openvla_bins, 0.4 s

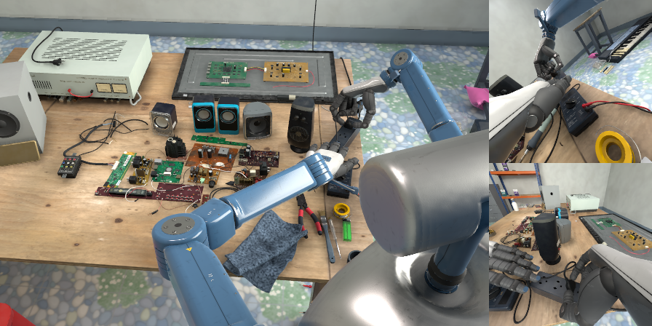R 353 -122 1644, -23 95 22, -86 -30 42, 14, tips 24 42 155, 25 90 157, 9 63 94, -14 60 83, -31 58 75. L 266 78 1522, 8 59 81, -36 77 -53, 43, tips 79 -148 105, 38 -203 137, 6 -220 142, -25 -206 138, -57 -175 121. Camera 1575, -2 -71 -70

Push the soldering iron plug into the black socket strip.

131 131 137 129 128 128 0 128 128 128 128 128 128 128 128 128 128 128 128 128 128 128 128 128 128 128 128 128 74 128 128 128 128 128 128 129 129 131 128 128 128 128 128 128
